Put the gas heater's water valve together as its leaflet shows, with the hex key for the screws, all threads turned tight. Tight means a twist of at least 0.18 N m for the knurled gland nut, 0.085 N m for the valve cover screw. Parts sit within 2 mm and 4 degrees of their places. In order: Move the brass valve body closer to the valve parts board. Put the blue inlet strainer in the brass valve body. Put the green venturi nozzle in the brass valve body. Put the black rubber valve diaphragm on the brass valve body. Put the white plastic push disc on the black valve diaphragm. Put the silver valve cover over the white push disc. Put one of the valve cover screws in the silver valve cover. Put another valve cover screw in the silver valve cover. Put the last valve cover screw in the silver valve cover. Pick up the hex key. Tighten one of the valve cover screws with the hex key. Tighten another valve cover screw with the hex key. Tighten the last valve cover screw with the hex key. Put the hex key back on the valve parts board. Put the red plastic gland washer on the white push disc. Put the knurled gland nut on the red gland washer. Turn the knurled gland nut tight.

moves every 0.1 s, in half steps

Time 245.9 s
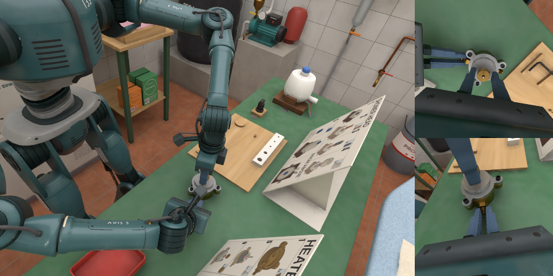C543 R510658350528560574594500465012e422606302 L512646364498600500517500599034e513562434

L500500500500384500500
L500500500500384500500
L500500498500384500500e498492498
Re500498504 L500498498500384500500
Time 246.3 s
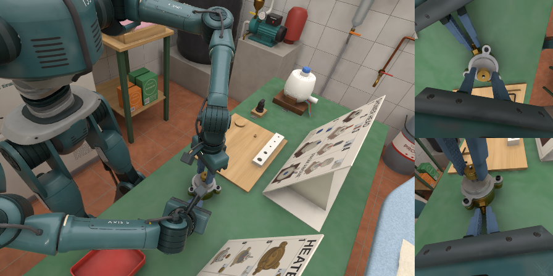C543 R510658350528561574594500465012e422605303 L512646364498600500437499578034e513561434

L500500500500384500500e500492498
L498502502500384500500
L502496498500384498500
L500500500500384500500
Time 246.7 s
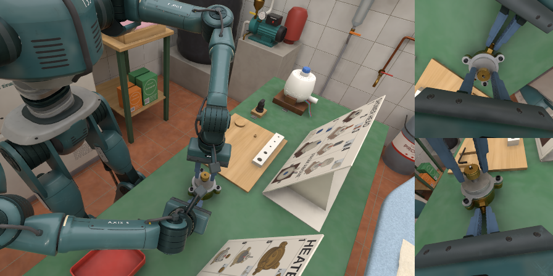C543 R510658350528560575594500465012e422606303 L512646364498600500400498505034e513560433

L500500500500384500500
L500500500500382500500
L500500500500384500500e500490494
L500500500500384500500
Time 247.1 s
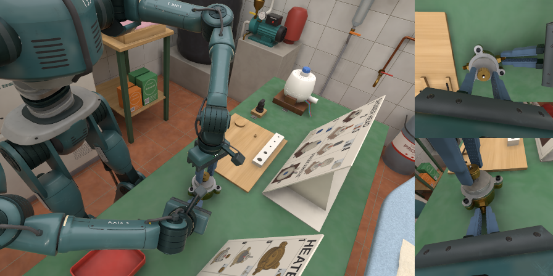C543 R510658350528560575594500465012e422606303 L512646364498600500430499428034e513559433

L500500500500384500500
L500500500500384500500
L502500500500384500500
L500500500500384500500
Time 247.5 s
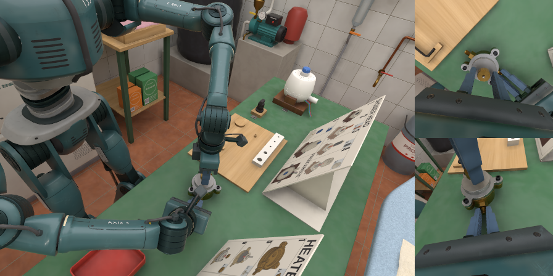C543 R510658350528560575594500465012e422606303 L512646364498600500508500400034e513559432

L500500500500384500500
L500500500500384500500e498488492
L500500500500384500500
L500500500500390500500
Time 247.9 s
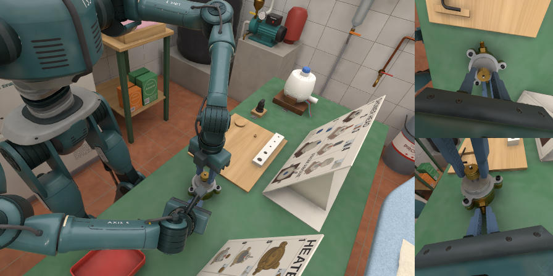C543 R510658350528560575594500465012e422606303 L512646364499600500579501439034e513557431

L500500500500430500500
L500500500500474500480
hold
hold
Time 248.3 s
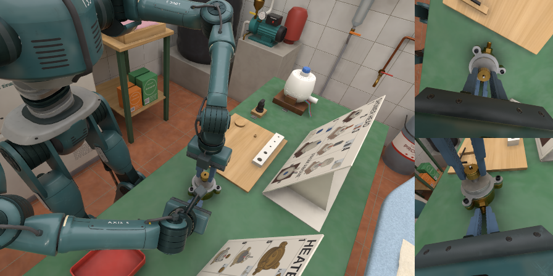C543 R510658350528560575594500465012e422606303 L512646364498600500590501457026e513556431

hold
L500500500500508500500
L500500500500546500500
L500500500500590500500
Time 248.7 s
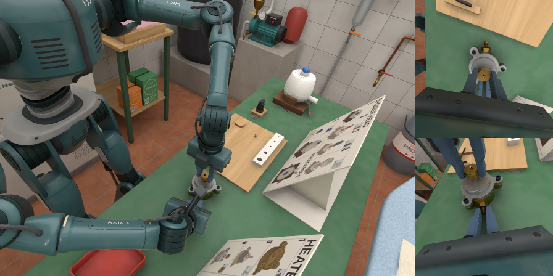C543 R510658350528560575594500465012e422606303 L512646364498600500579501438026e513557431

L500500500500612500500
L500500500500616500500
L500500500500616500500
L500500500500616500500
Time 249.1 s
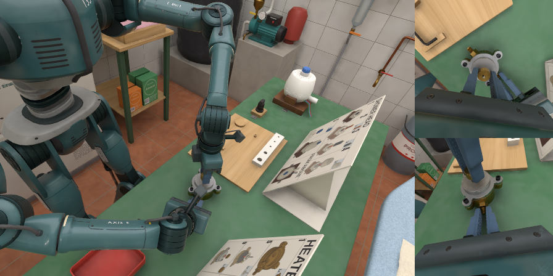C543 R510658350528560575594500465012e422606303 L512646364498600500506500400026e513558432

L500500500500616500500
L500500500500616500500
L500500500500618500500e500498500
L500500500500618500500
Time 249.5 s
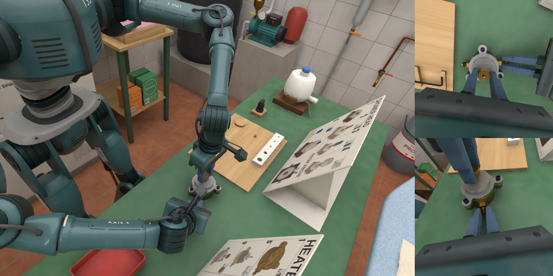C543 R510658350528560575594500465012e422606303 L512646364498600500429498430026e513559433

L500500500500616498500
L500500500500616500500
L500500500500616500500
L500500500500616500500
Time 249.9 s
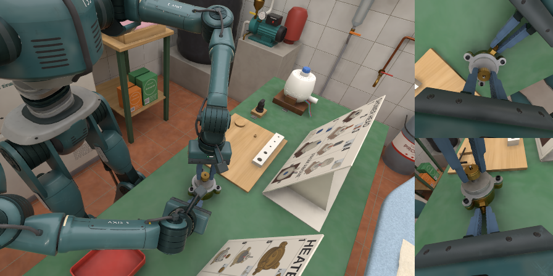C543 R510658350528560575594500465012e422605303 L512646364498600500400498506026e513560433

L498500500500618500500
L498500500500618500500
L498500500500616500500
L498500500500616500500e500500498
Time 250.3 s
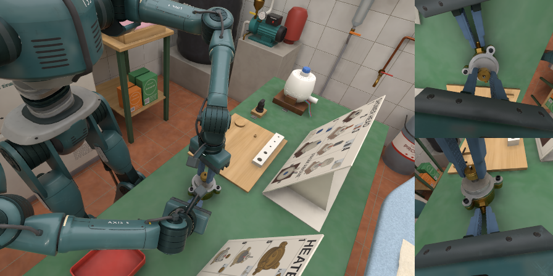C543 R510658350528560575594500465012e422605303 L512646364498600500439499579026e513562434

L498500500500616500500
L498500500500618500500
L498500500500618500500
L500500500500616500500
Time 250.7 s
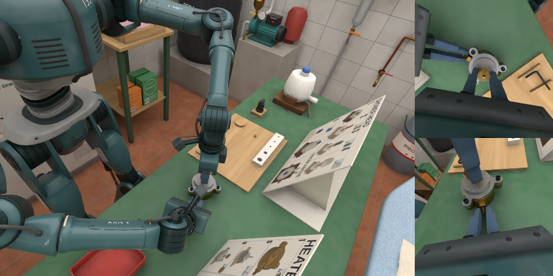C543 R510658350528560575594500465012e422606303 L512646364498600500519500598026e513562434

L500500500500616500500
L500500502500616500500e500498498
L500500502500616500500
L500500502500608500500
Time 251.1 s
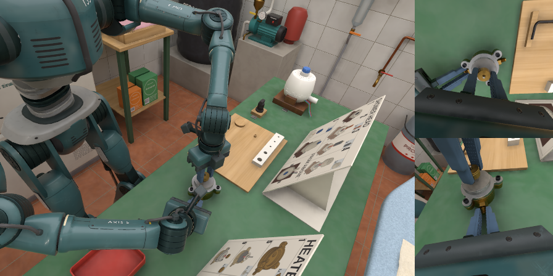C543 R510658350528560575594500465012e422605303 L512646364498600500586502552026e513562434

L500500502500570500500
L500500502500528500500
hold
hold
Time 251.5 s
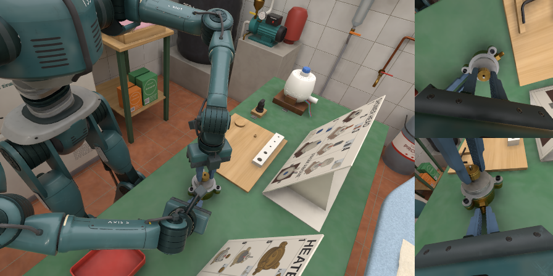C543 R510658350528560575594500465012e422605303 L512646364498600500595502532026e513563434

L500500502502498500510
L500500502502498500508
hold
hold
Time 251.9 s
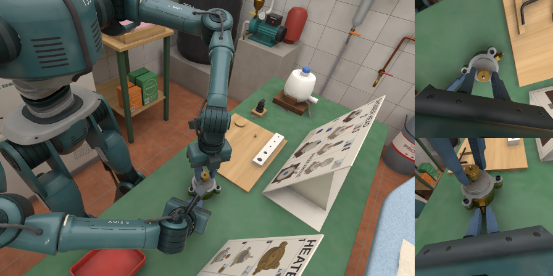C543 R510658350528560575594500465012e422605303 L512646364498600501595501533034e513563433

L500500500500492500500
L500500500498454500500
L500500500498410500500
L500500500500388500500e500494498
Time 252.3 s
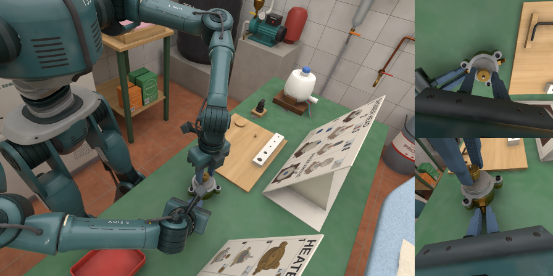C543 R510658350528560575594500465012e422605303 L512646364498600500572502569034e513563434

L500500498500384500500
L500500498500384500500
L498500500500384500500
L500500500500384500500
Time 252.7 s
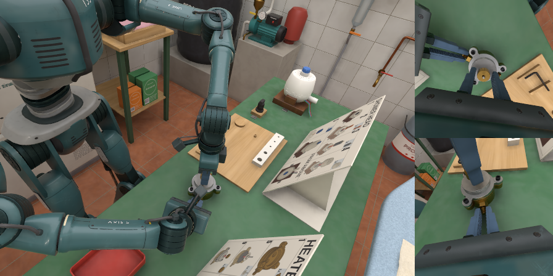C543 R510658350528560575594500465012e422605303 L512646364498600500496500600034e513562433

L500500500500384500500e500494500
L500500500498384500500
L500500498498384500500
L500500500500384500500
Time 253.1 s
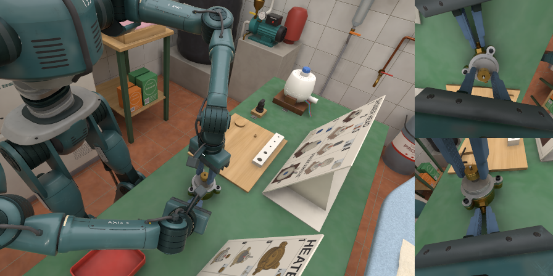C543 R510658350528560575594500465012e422606303 L512646364498600499423499564034e513561434

L500500500500384500500
L500500500500384500500e500494496
L500498500500384500500
L500498500500384500500
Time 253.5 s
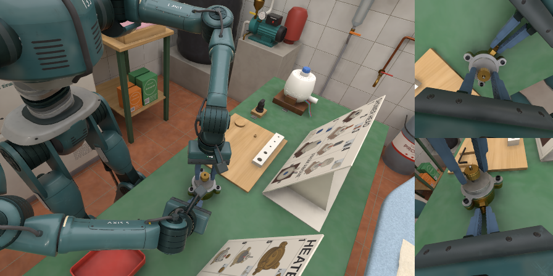C543 R510658350528560575594500465012e422606303 L512646364499600500401498485034e513560433

L500500500500384500500
L500500500500384500500e500490494
L500500498500384500500
L502500498500382500500
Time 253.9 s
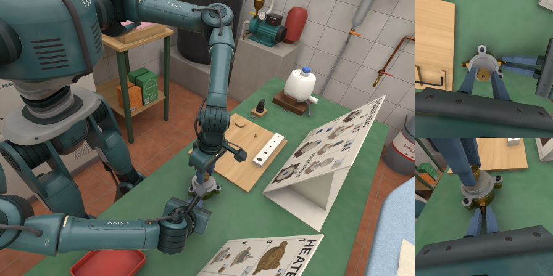C543 R510658350528560575594500465012e422606303 L512646364499600500446499416034e513559432

L500500500500382500500
L500500502500384500500
L500500500500384500500
L500500500500384500500
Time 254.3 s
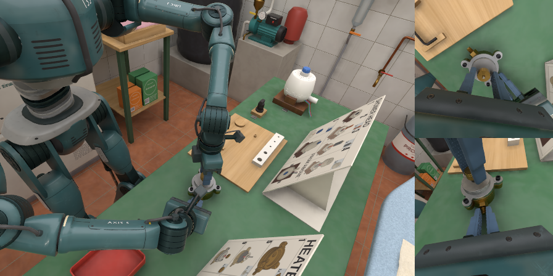C543 R510658350528560575594500465012e422606303 L512646364499600500528500404034e513559432

L500500500500384500500e498488492
L500500500500384500500
L500500500500392500500
L500500500500430500500
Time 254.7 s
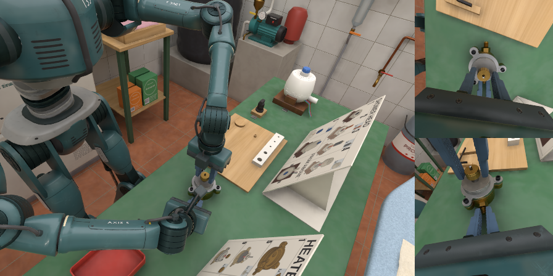C543 R510658350528560575594500465012e422606303 L512646364498600500588502452034e513557431

L500500502500474500480
L500500500500496500500
hold
hold
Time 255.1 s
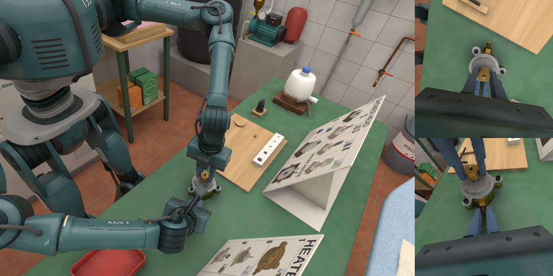C543 R510658350528560575594500465012e422606303 L512646364498600500590502456026e513557431

L500500500500508500500
L500500500500548500500
L500500500500590500500
L500500500500612500500
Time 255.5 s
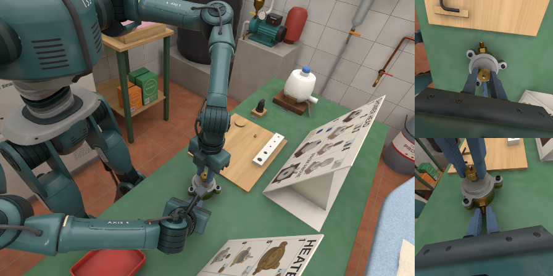C543 R510658350528560575594500465012e422606303 L512646364499600500563501423026e513557431

L500500500500616500500
L500500500500616500500
L500500500500616500500
L500500500500616500500
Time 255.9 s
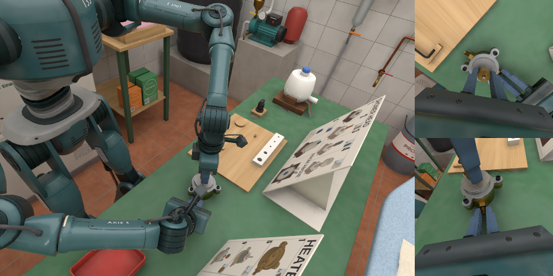C543 R510658350528560575594500465012e422606303 L512646364499600500484500401026e513559432

L500500500500616500500
L500500500500616500500e500500500
L500500500500616500500
L500500500500616500500
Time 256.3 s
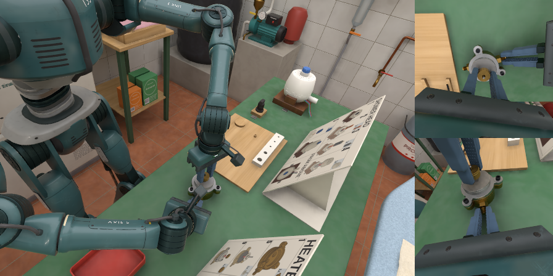C543 R510658350528560575594500465012e422605303 L512646364498600500416498446026e513560433

L500500500500616500500
L500500500500616500500
L500500500500616500500
L500500500500616500500
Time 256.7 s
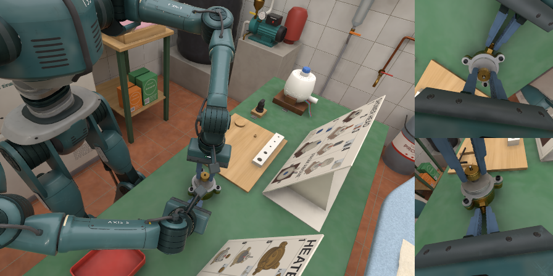C543 R510658350528560575594500465012e422605303 L512647364498600500404498527026e513561433

L500500500500616500500e500500500
L500500500500616500500
L500500500500616500500
L500500500500616500500
